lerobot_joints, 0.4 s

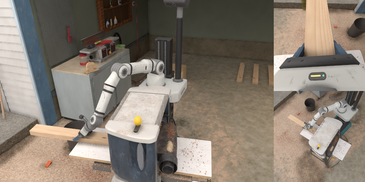R joints 18 71 73 100 -42 129, 694 -358 784, 12 -74 -67, -98 -17 2, 89. Torso joints 551. Camera 1772 660 1824, -80 -39 -45, -42 91 -5
{"j1.pos": 17.7, "j2.pos": 71.4, "j3.pos": 73.2, "j4.pos": 99.7, "j5.pos": -42.5, "j6.pos": 128.6, "grip.pos": 81, "t1.pos": 551.1}

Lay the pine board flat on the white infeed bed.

{"j1.pos": 16.3, "j2.pos": 70.3, "j3.pos": 75.7, "j4.pos": 99.7, "j5.pos": -42.5, "j6.pos": 130.6, "grip.pos": 72, "t1.pos": 551.5}
